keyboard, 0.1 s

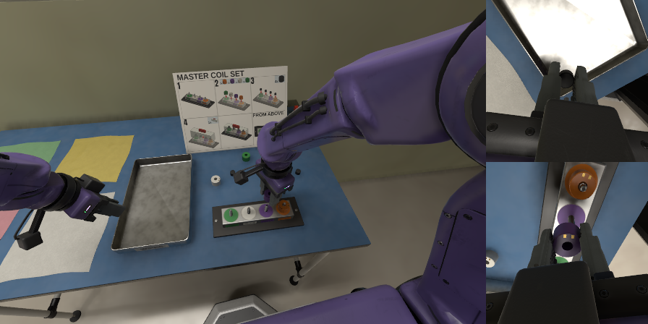R 75 491 288, 0 100 0, 53 0 -85, 32. L -317 448 229, 17 95 26, 84 0 -54, 18. Base. Head -12 50. Camera 603, 0 77 64, 100 0 0

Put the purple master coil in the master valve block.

R> f6 s1 e1 x10 L> x18
